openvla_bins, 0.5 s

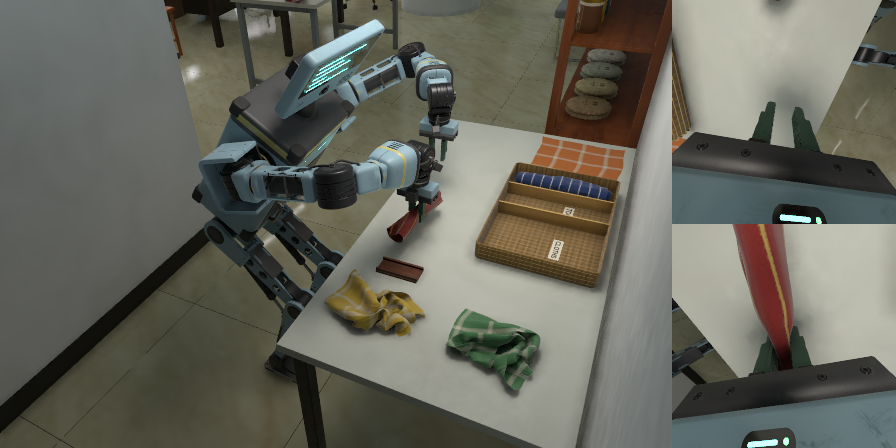R 239 -22 1617, 7 80 60, 82 30 -49, 17. L 326 -219 1760, 7 80 60, -88 -23 42, 25. Base. Camera 1825, -7 -80 -60

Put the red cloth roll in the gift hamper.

129 122 119 129 140 137 19 128 128 128 128 128 128 58 128 128 128
